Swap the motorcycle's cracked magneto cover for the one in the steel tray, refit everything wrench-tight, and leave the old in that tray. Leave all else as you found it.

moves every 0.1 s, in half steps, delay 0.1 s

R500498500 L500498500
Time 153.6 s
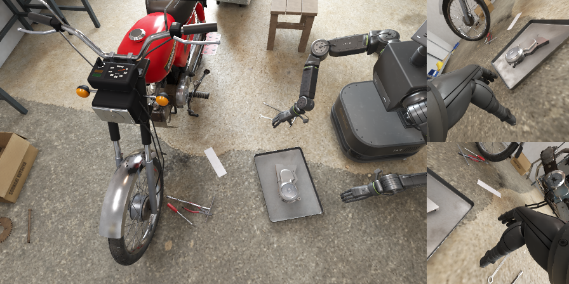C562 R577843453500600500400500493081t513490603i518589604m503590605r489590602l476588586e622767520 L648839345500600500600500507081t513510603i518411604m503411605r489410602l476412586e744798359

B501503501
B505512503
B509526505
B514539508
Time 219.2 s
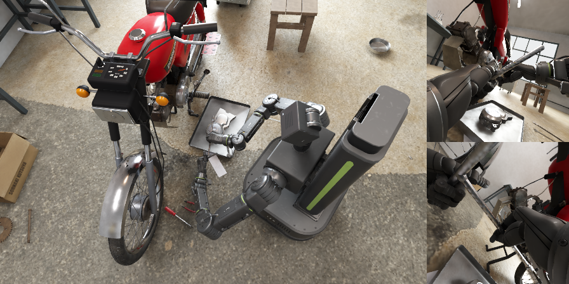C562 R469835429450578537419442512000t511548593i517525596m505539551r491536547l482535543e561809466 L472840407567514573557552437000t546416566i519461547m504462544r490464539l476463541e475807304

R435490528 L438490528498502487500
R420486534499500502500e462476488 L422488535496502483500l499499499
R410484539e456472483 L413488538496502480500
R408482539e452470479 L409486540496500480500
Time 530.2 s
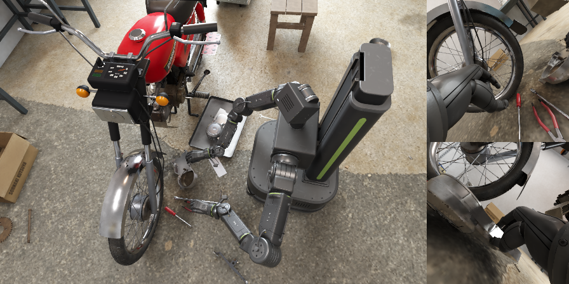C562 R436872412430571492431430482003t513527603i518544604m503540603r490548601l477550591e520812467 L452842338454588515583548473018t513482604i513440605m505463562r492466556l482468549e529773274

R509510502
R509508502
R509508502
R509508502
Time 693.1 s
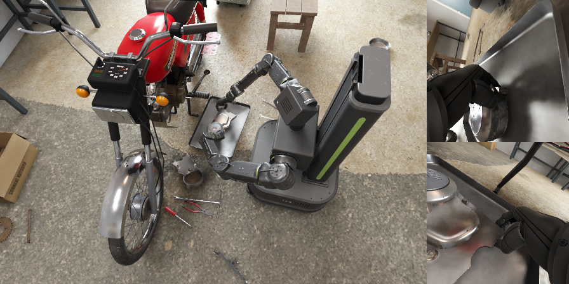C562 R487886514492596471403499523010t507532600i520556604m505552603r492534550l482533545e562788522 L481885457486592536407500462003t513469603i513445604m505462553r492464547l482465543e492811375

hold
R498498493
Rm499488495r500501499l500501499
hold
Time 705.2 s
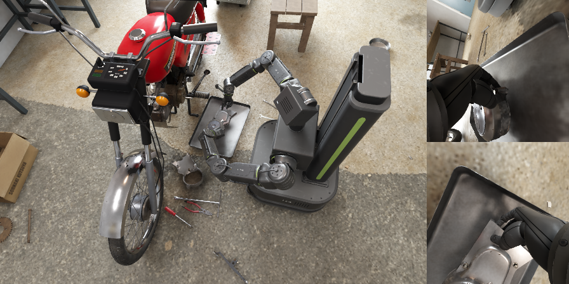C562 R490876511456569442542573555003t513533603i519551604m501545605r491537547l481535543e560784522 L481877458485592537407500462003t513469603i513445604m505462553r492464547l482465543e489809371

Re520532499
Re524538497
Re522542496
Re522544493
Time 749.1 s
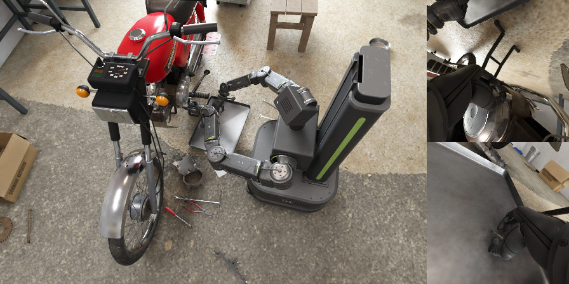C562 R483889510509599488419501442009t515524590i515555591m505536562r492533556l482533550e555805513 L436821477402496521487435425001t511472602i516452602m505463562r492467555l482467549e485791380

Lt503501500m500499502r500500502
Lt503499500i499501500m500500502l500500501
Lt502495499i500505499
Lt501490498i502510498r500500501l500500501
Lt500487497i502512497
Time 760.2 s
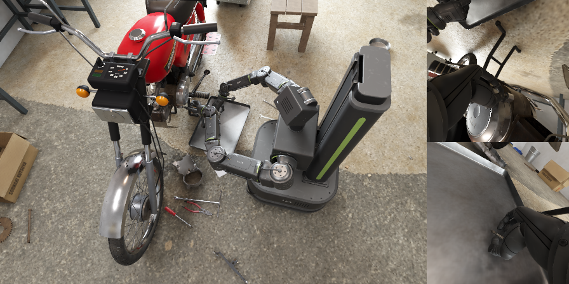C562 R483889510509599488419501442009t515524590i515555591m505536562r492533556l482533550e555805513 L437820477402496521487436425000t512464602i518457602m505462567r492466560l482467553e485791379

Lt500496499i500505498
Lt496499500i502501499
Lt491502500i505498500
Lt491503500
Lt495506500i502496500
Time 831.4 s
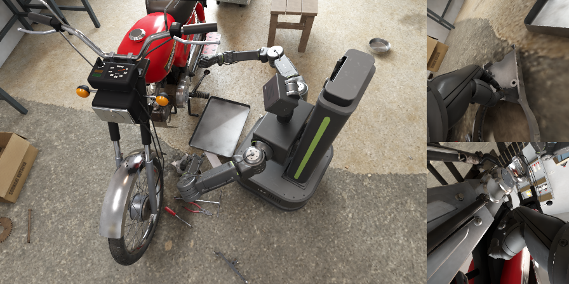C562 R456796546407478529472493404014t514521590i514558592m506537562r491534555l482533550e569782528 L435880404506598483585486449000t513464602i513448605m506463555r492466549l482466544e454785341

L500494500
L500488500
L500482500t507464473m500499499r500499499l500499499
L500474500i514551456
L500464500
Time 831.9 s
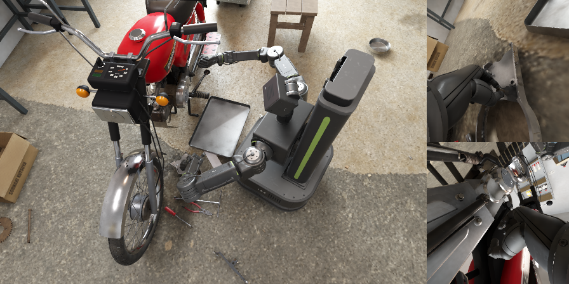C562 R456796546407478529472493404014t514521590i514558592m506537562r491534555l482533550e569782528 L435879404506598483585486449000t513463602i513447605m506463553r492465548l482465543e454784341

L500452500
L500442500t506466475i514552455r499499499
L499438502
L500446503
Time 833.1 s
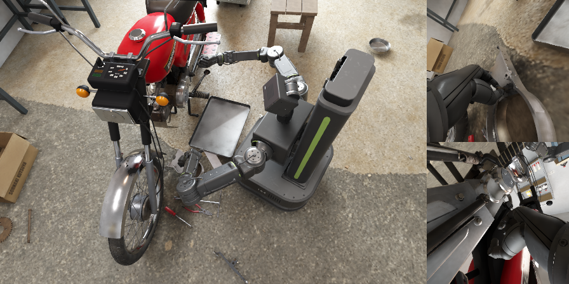C562 R456796546407478529472493404014t514521590i514558592m506537562r491534555l482533550e569782528 L435865404506598483585486449000t516460601i512444606m506462552r491464547l482465543e455777335

L543490557502526501500
L554488569502532501500
L560486577500534500500
L563486579500536500500e482502564
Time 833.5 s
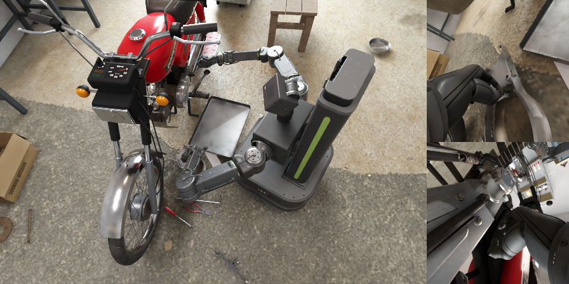C562 R456796546407478529472493404014t514521590i514558592m506537562r491534555l482533550e569782528 L440864410504598483579486441000t515460601i512444606m506462552r491464547l482465543e453778340

L563486579500536500500t502470479i514554452e482498572
L562488581501536498500e484494573
L562488581501536498500
L561490582501534498500
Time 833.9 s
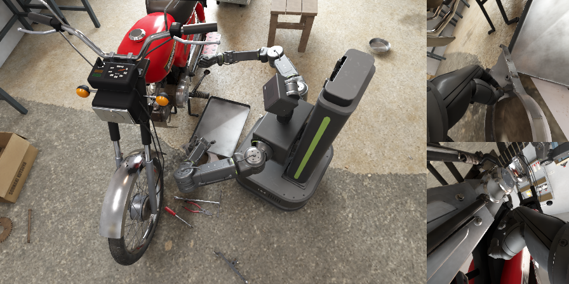C562 R456796546407478529472493404014t514521590i514558592m506537562r491534555l482533550e569782528 L450863423500598482565486426000t514460601i512445606m506462552r491464547l482465543e450778351

L557492584500534500500
L555494586500532500500e497504585
L554496587500532500500e502504589
L552496586502530501500e506500590
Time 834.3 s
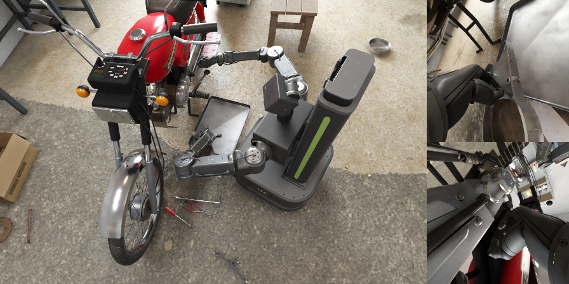C562 R456796546407478529472493404014t514521590i514558592m506537562r491534555l482533550e569782528 L461862439496598482547486413000t512461602i513445605m506462552r491464547l482465543e449779365

L551498587502530501500e510502589
L548498587502528501500e514502587
L550500589501528498500e518504585
L548498587501528498500t515470479i511550454e524504588
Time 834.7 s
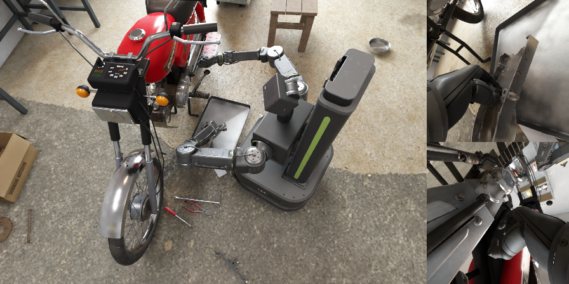C562 R456796546407478529472493404014t514521590i514558592m506537562r491534555l482533550e569782528 L468862452493598483533486407000t505460601i514447605m506462552r491464547l482465543e450779380

L550498589501528498500t521469474i509537467e528504586
L548504587502528501500t511480482i498494512e533506584
L547512583502528501500t509483486i497494513e535518576
L537512567502522501500t502521513i493470523m499503510r500502509l501503508e529526555
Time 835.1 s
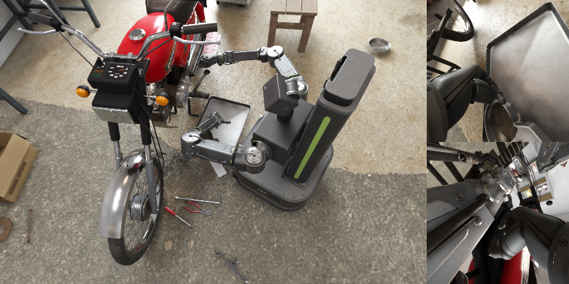C562 R456796546407478529472493404014t514521590i514558592m506537562r491534555l482533550e569782528 L477863469491598484515486402000t510445591i521487582m506460552r491464547l482465543e454779395

L523508541t502525514i494474517
L510502516503506500500l500502506
Lt505512506
Lt505509504
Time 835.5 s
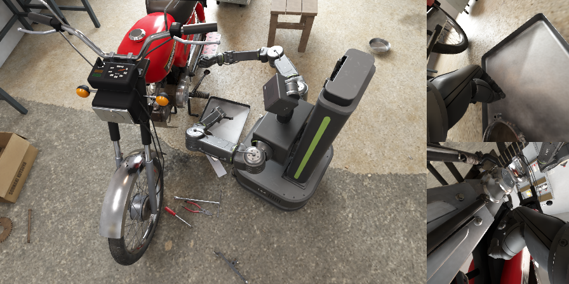C562 R456796546407478529472493404014t514521590i514558592m506537562r491534555l482533550e569782528 L482864478489598485506486401000t508458600i516469601m505463560r491466554l482468549e458782402

Lt504508504i498488504
L492500482501496498500t505514503i498482504
L482500457505490497500t505519503i498478503
L465502424511484494500t505521502i498476502
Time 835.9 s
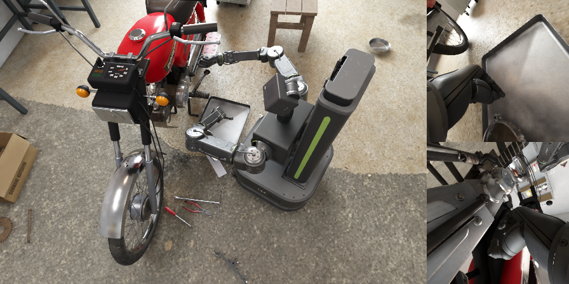C562 R456796546407478529472493404014t514521590i514558592m506537562r491534555l482533550e569782528 L482864478489598486505487401000t506461602i515464603m505463562r491466555l482468550e458783401

L455502400514478491500t504515501
L447504384515476489500e464518359
L445502378516474490500t501503500i499497500e474514350
L450504390514476491500
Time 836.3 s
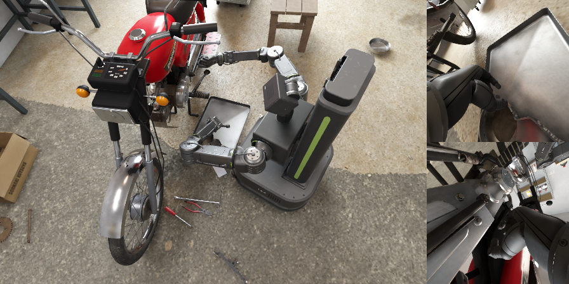C562 R456796546407478529472493404014t514521590i514558592m506537562r491534555l482533550e569782528 L475865463495600493516493401016t512481604i513441605m505463562r491466555l482468550e452785383

L460502409512480492500
L475502441507488495500
hold
hold
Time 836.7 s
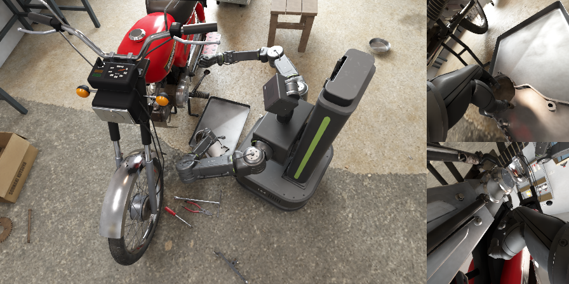C562 R456796546407478529472493404014t514521590i514558592m506537562r491534555l482533550e569782528 L468865447500600500528500404018t512482604i513440605m505463562r491466555l482468550e450787362

hold
hold
L497522495t500499500
L494542489t500496500i500503500
L494556489t501487497i501512497m500500499r500500498l501499499
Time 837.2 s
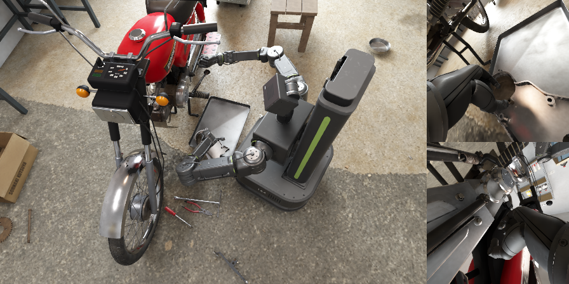C562 R456796546407478529472493404014t514521590i514558592m506537562r491534555l482533550e569782528 L468866446500600500528500404018t512482604i513440605m505463562r491466555l482468550e450788361

L494554492t500497500i500503500m501500500r501500500l501500500
L497542495t500502501i499498501m500500501
L500528497m500500501r500500501
L501514498i500497500e500504506
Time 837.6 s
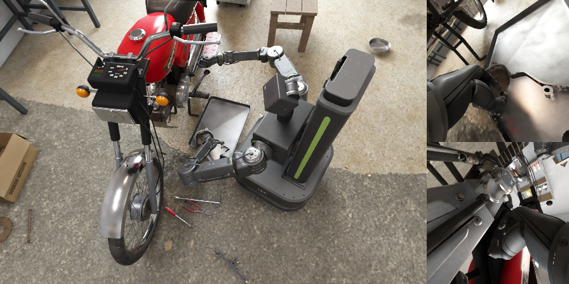C562 R456796546407478529472493404014t514521590i514558592m506537562r491534555l482533550e569782528 L467874444500600500528500404008t513475603i513446604m505463562r492466555l482467550e452793360

hold
hold
Lt500496500i500503500
Lt500494500
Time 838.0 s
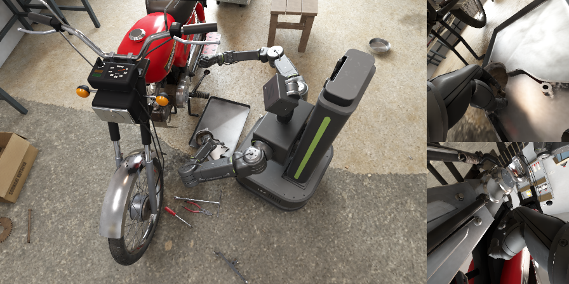C562 R456796546407478529472493404014t514521590i514558592m506537562r491534555l482533550e569782528 L467877444500600500528500404014t512479605i513441605m505463562r492466555l482468550e452793361

Li500504500
Lt500494500i500504500
Lt500494500i500504500
Li500499500
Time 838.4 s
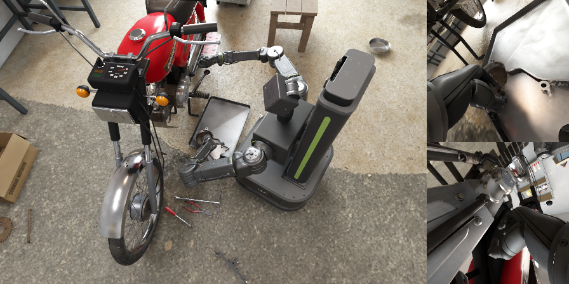C562 R456796546407478529472493404014t514521590i514558592m506537562r491534555l482533550e569782528 L467877444500600500528500404008t513474605i513445605m505463562r492466555l482468550e452793361

Lt500494500
Lt500494500
Lt500494500
Lt500494498i500505499
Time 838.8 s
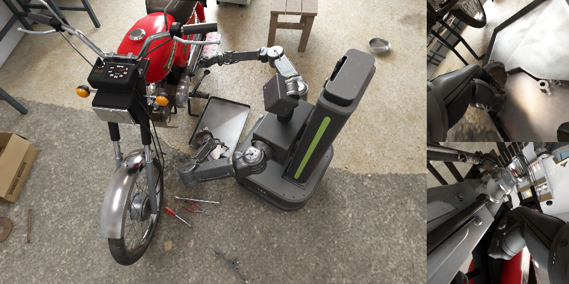C562 R456796546407478529472493404014t514521590i514558592m506537562r491534555l482533550e569782528 L467877444500600500528500404004t513470605i513443605m505463562r492466555l482468550e452793361

Lt501484493i502516495m500500498r500500498l500499499
Lt503476487i504526490m500500497l500500498
Lt504476486i505528488r500500497
Lt504476487m500500497l501500498
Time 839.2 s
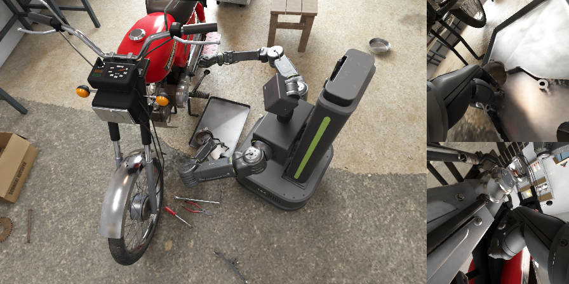C562 R456796546407478529472493404014t514521590i514558592m506537562r491534555l482533550e569782528 L467877444500600500528500404000t513463604i513445605m505463561r492466554l482467549e452794361

Lr500500498l501500498
Lm500500497r500500498
Lt504476486r500500498l500500498
hold
Li505525488m500500498r500500498l500500498
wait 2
L504500514t505476487m500500498r500499498l500499499
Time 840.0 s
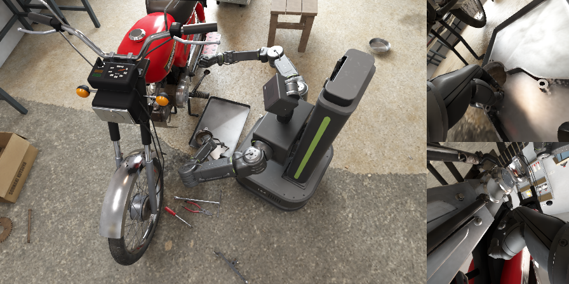C562 R456796546407478529472493404014t514521590i514558592m506537562r491534555l482533550e569782528 L467877444500600500528500404000t512463603i513446605m505463555r492466549l482467545e452794361

L509500526500502500500
L513498543500504500500
L518498553500506500500
L520498560500506500500
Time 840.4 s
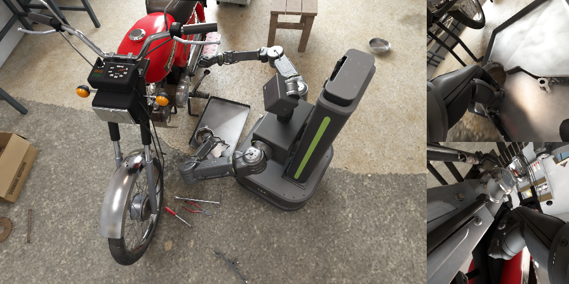C562 R456796546407478529472493404014t514521590i514558592m506537562r491534555l482533550e569782528 L468877448500600500527500404000t513464603i513447604m505463553r492465548l482466544e452794364

L520494562501508498500
L520494562501508498500
L518494561502508501500
L521496561502506501500t499475486i505524489m500499499r500499499l500499499e510498562
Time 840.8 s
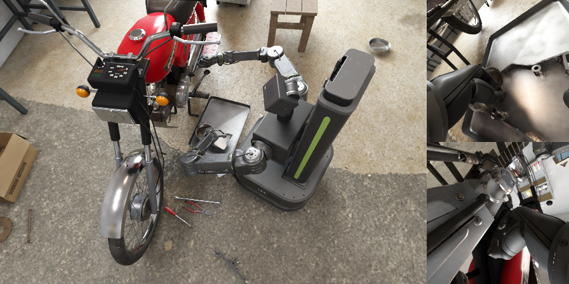C562 R456796546407478529472493404014t514521590i514558592m506537562r491534555l482533550e569782528 L471877459501600500522500403000t517464603i513447604m505463553r492465548l482466544e453795374

L521496561502506501500
L521496561500508500500
L518494561500508500500
L518494561502508501500t497476487i505525489r499499500
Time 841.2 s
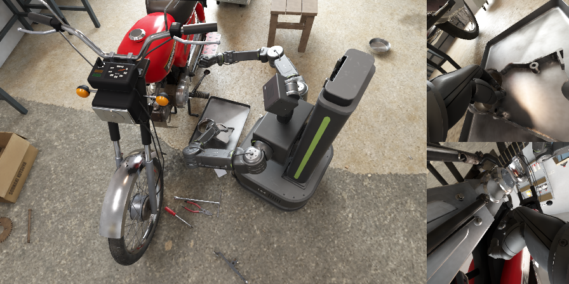C562 R456796546407478529472493404014t514521590i514558592m506537562r491534555l482533550e569782528 L474878468500600500519500402000t518463603i513447604m505462552r492465547l482465543e455795385

L520494560503506500500
L519496551503506500500
L515494540
L509496524
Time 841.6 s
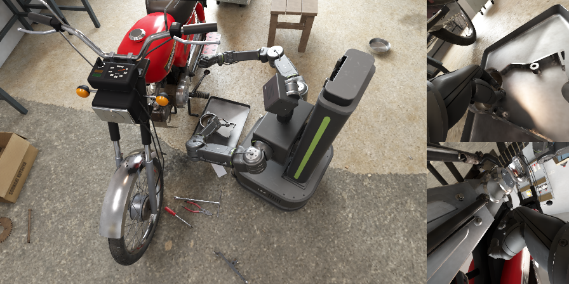C562 R456796546407478529472493404014t514521590i514558592m506537562r491534555l482533550e569782528 L478877479500600500515500401000t517463603i513447605m505462552r491464547l482465543e458795394

Lt496476487i505526488
L500496503
hold
hold
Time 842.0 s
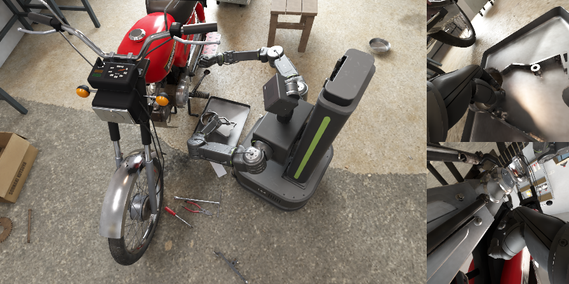C562 R456796546407478529472493404014t514521590i514558592m506537562r491534555l482533550e569782528 L479877481500600500514500401000t515463604i513447605m505462552r491464547l482465543e459795397

hold
hold
hold
L498494499
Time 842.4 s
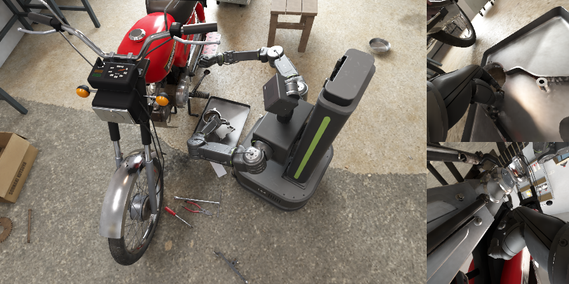C562 R456796546407478529472493404014t514521590i514558592m506537562r491534555l482533550e569782528 L478877481500600501514500401000t511464603i513447605m505462552r491464547l482465543e459795397

hold
Lt505476487
hold
hold
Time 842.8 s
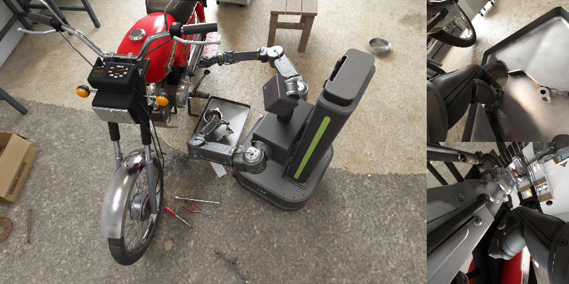C562 R456796546407478529472493404014t514521590i514558592m506537562r491534555l482533550e569782528 L478877481500600501514500401000t509463603i513447605m505462552r491464547l482465543e459795397

R527496494493500496500t499494500i499505500 Lt503487494i502514495
R556496488484500491500t498489501i499511500 Lt499500500i499500500
R591494484475500486500t499485505i499516505 Lt500501500i500499500
R612494478470500482500t499488506i499513507 Lt500501500i500498500
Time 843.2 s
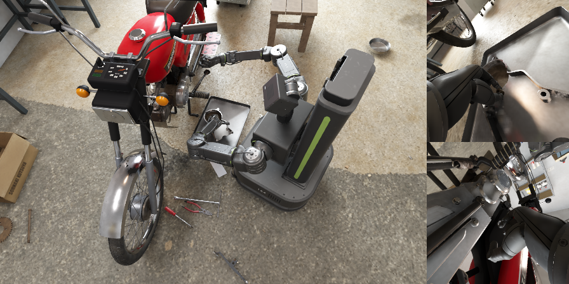C562 R461796545406483530471489405025t513514591i513565592m506537562r491534555l482533550e573781529 L478877481500600501514501401000t508465604i513446605m505462552r491464547l482465543e459795397

R623496475465500480500 Lt501501499i501498500
R623500469462498477500t500496503 Lt501501499i500497500
R608506464462498477500 Lt502513500i500492500m500501504r500502502l500500502
R592512461462498477500t500497503i500503503 L501498498t503516500i499494500m500502506r500501503l500501502
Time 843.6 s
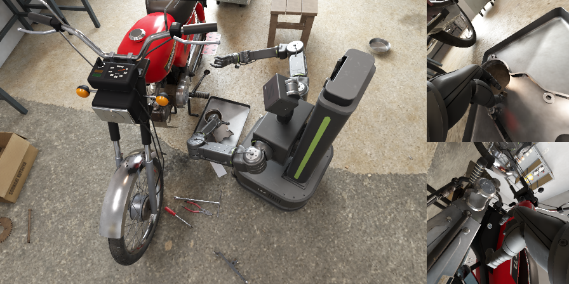C562 R481796541405500533468474409040t513504597i512575599m506537562r491534555l482533550e595777529 L478877481500600501514501401003t509468603i513443605m505462553r491464547l482465543e459795397

R572520457460498476500t500494506i500508506 L501488498t503513501i499497500m500502506r500502506l501502505
R558526452459498477500t502488506i500509506 L501472498t502505500i499501500m500500505r500500504l500501503e493476502
R540532448459498477500t501490503i500508502 L498452496t501500501i500502501m500499504r500500502
R529538446459498477500t500494500i501505499 L493436486i500502500r500500502l500500501
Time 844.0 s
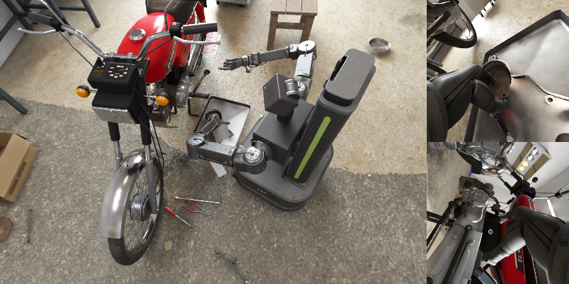C562 R494801534407521530464458417055t513494604i512585605m506537562r491534555l482533550e609775526 L478874481500600501514501401018t512482604i512439605m505464560r491466552l482467547e458794396

R516542442460498476500t499497499 L485428463500498500500l501500501
R510546440460500476500 L473430437499496502500m500500501
R503548439460500476500i500501500 L462450413497494500500r500500502l501500501e464458413
R499550438462500477500 L455472400497492500500l500500501e470468404
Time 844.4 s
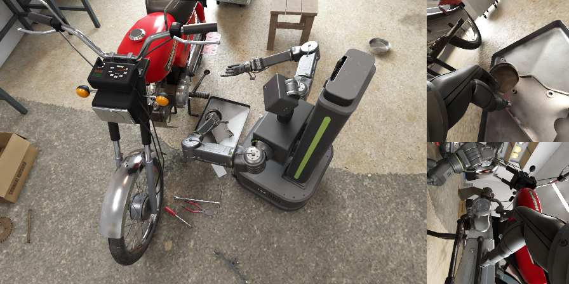C562 R497808525410537523458446427061t513490603i513589603m506537562r491534555l482533550e613775525 L476864476500600501515501401016t512481605i513440605m505463562r491466554l482467548e454786391

R496552438462498477500 L460492406498492499500l500500501e479482412
R494552437462498477500 L470502425498492499500l500500501
R495552439460500476500 L481504454
R493552438460500476500
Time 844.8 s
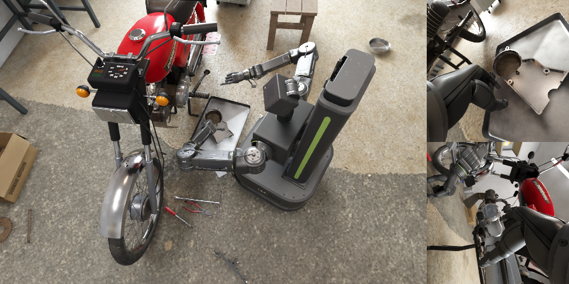C562 R496818513417555511449436442061t513489603i513589604m506537562r491534555l482533550e611777525 L469861460500600500520500402016t512481605i513441605m505464562r491466555l482467549e450782376

R495552439460500476500
R493552438460500476500
R496552438460500479500 L500500500
R493554438460500479500
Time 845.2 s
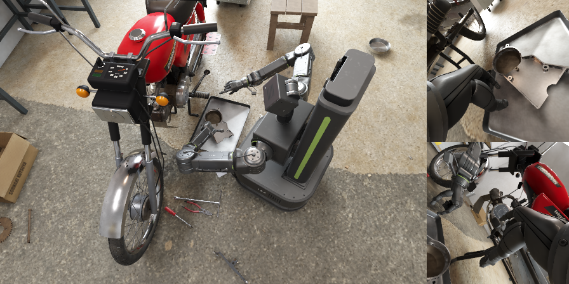C562 R496827504425566499441432456061t513489603i513589604m506537562r491534555l482533550e607779526 L469861458500600499521499402016t512481605i513441605m505464562r491466556l482467550e450782373

R495554439462500477500
R495554439460500476500
R495554439460500476500
R493552441462500477500
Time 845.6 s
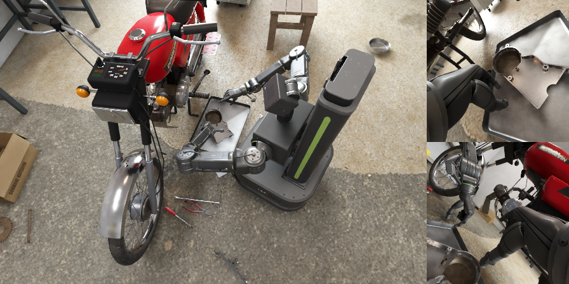C562 R495837492436574480431433474061t513489603i513589604m506537562r491534555l482533550e601784527 L469861458500600499521499402016t512481605i513441605m505464562r491466556l482467550e450782373

R494546449467500479500
R497534460475500486500
R499520477484500491500
R499508489
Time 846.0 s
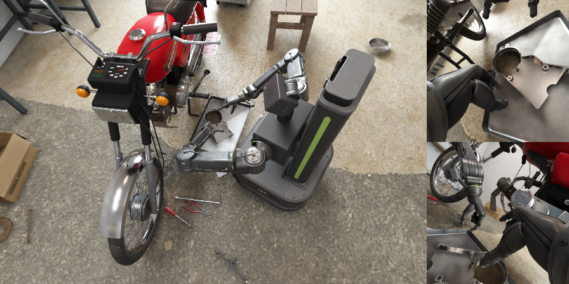C562 R494845484444576467424437485061t513489603i513589604m506537562r491534555l482533550e595789527 L469861458500600499521499402016t512481605i513441605m505464562r491466556l482467550e450782373

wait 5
L500500500
hold
hold
L500500500
hold
hold
hold
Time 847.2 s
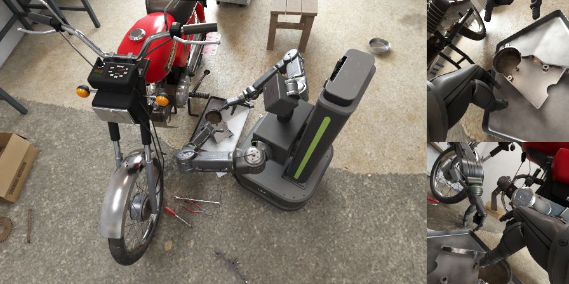C562 R494846482445576464423438488061t513489603i513589604m506537562r491534555l482533550e594790527 L468862458500600499521499402016t512481605i513441605m505464562r491466556l482467550e450782373

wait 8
B499499495
B496498486
B493497475
B490495465
B487494455
